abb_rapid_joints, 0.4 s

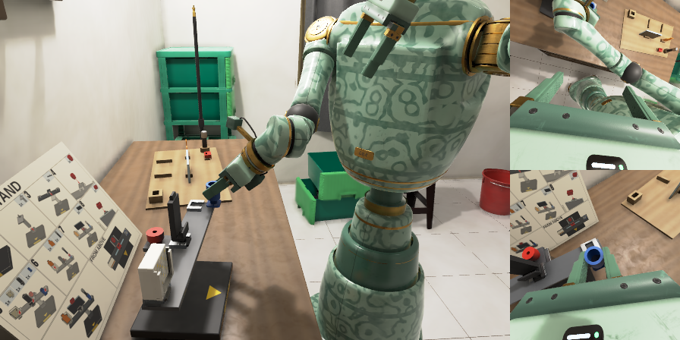R joints 49 -20 -32 59 7 -133 -49, 579 -80 964, 39 -65 -65, -84 -54 3, 28. L joints 107 42 -63 131 -107 106 29, 336 84 1230, 21 -38 -90, -55 -81 21, 110. Torso joints 366. Base. Camera 935 511 1302, -57 -72 -39, -78 63 0
T_ROB_R: MoveAbsJ [49.0,-19.9,-32.3,58.8,7.3,-133.3,-49.3], vmax, fine, tool0;
T_ROB_R: g_MoveTo 28.1;
T_ROB_L: MoveAbsJ [107.3,42.2,-63.0,131.1,-107.4,106.1,28.8], vmax, fine, tool0;
T_ROB_L: g_MoveTo 110.0;
Set_torso [366.1];
Set_base [0.0,0.0,0.0];

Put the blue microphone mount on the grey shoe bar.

T_ROB_R: MoveAbsJ [49.0,-18.8,-32.4,59.1,7.8,-131.4,-49.5], vmax, fine, tool0;
T_ROB_R: g_MoveTo 0.2;
Set_base [-0.1,-0.2,0.0];
